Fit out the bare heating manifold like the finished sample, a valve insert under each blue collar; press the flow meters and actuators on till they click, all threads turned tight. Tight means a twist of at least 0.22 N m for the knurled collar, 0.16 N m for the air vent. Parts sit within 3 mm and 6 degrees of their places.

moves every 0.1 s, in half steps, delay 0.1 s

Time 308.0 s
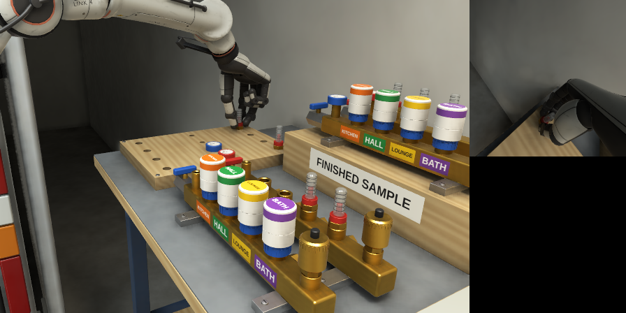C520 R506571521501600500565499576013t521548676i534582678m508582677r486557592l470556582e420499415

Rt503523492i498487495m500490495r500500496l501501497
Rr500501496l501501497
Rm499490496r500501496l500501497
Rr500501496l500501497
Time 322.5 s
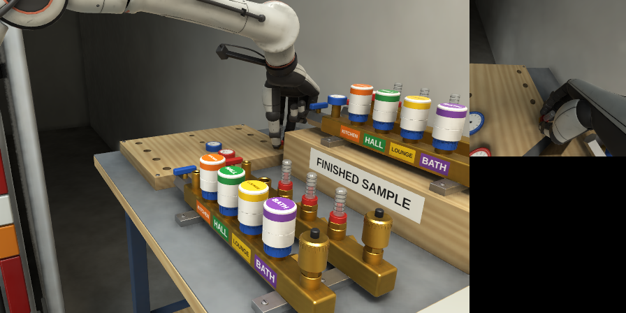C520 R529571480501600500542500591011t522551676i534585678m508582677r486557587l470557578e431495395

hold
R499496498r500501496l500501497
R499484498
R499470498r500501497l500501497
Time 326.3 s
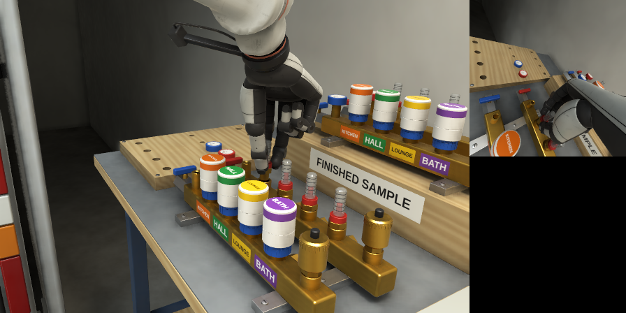C520 R516560413501600500542500591011t522550676i533585678m508581677r486561579l469559572e407471366

R499510498
R497510499
R497508499
R497508499
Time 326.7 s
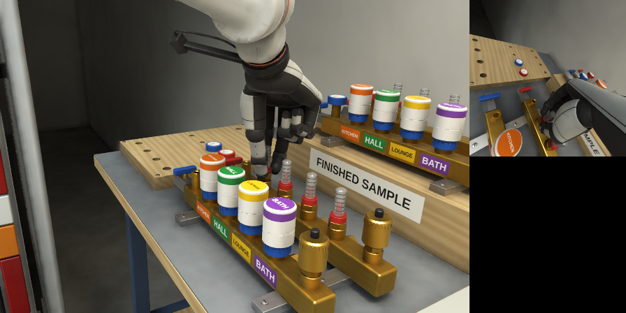C520 R516562413501600500542500591011t522550676i533585678m508581677r486561579l469559572e407471366

R498508501m500492496
R498512501t501523492i498486495m500491496
R498516501t501527490i497485495m500490496
R497520499t502531488i497484494m500488495
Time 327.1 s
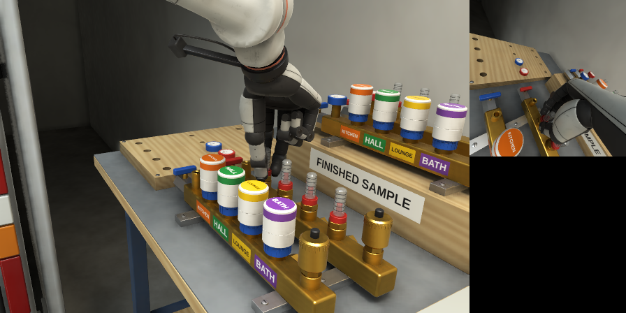C520 R516563413501600500543499591011t521550676i534584677m508580677r486561579l469559572e407471366

R497524499t502532487i497483493
R498528501t504533487i497485495m499486493
R498532501
R498534501
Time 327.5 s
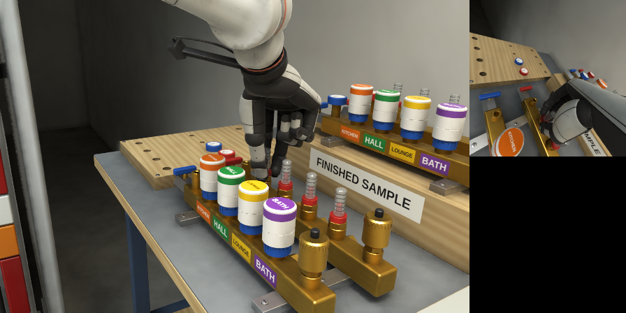C520 R516563413502600501543499590010t521550676i534583677m508580676r486561579l469559572e408471366

R500538500
R500540500
R498544501
R501502502500500500500
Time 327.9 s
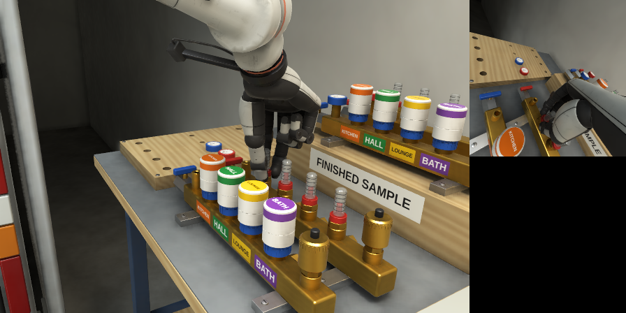C520 R516564412502600501542498591010t521550676i534583677m508579675r486561579l469559572e408471366

R501500502498500501500
R501504502
hold
hold
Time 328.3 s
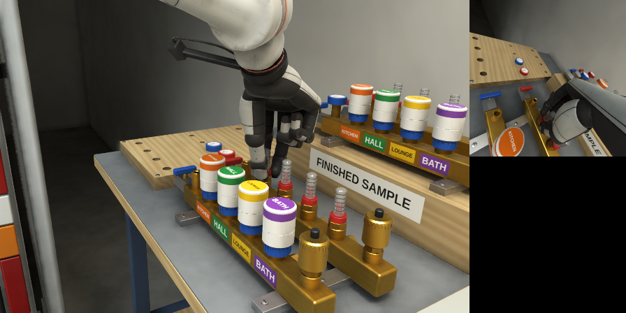C520 R516563413502600500542499591010t521550676i534583677m508579676r486561579l469559572e407471366

hold
R498502501499500503500
Rt503526491i498489496m500491496
Rt501509498i499496499m500497499
Rt500499500i500501500m500501500
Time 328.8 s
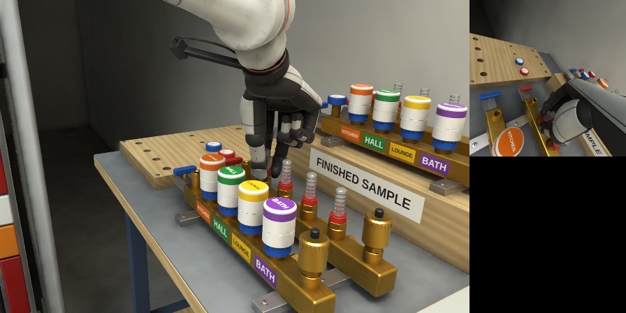C520 R516563413501600500542499591011t521549677i534584678m508579676r486561579l469559572e408471366

Rt500499500
Rt500499500i500502500m500502500
Rt500499499i500503500m500503500
Rt500495499i500506500m500508500r500499502l500499502
Rt500493499i500508500m501511501r500500505
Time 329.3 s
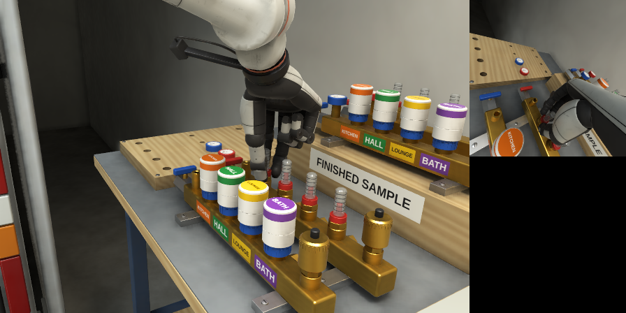C520 R516564413500600500542500591016t521546677i534586678m508581676r486561579l469559572e408471366

Rt500495500i500505500r500499506l501497507
Ri500501501m501504502r500499504l501498505
R499494498t500500501r500496506l502497505
R499478498i500499500r500497505l501498504
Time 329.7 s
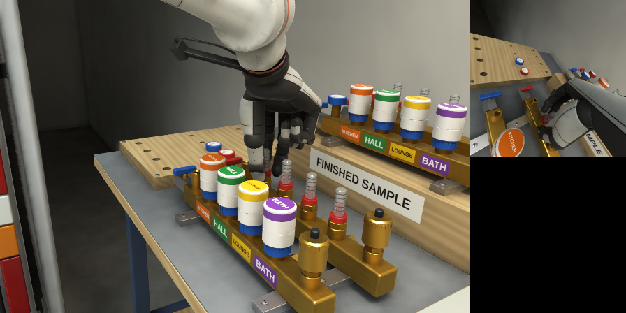C520 R516564413500600500542500591031t521540676i534593678m509592677r486560586l469556578e408471366

R499460498r500498505
R497444499l500500502
R497438502t500498500i500502500m500502500r500500503l500501502
R492446517500506500500t500493500i500508500m500508500
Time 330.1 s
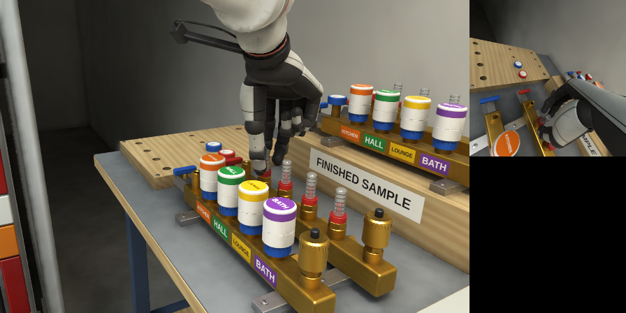C520 R516555413501600500542499591030t521540677i534592678m509592678r486557592l470554583e406470366

R486460536500510500500t501492500i500509500m500509500l500501502
R475476566500518500500i500506500
R469484589499526498500
R465490604499530498500t500499500
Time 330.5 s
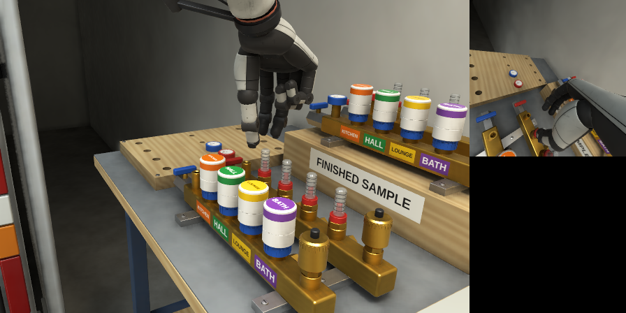C520 R513548420500600500549500587047t521533677i534601678m509601678r486557594l469555585e401469367

R463494608500530500500
R463504608502530499500
R464516603501530497500
R466536596501530497500
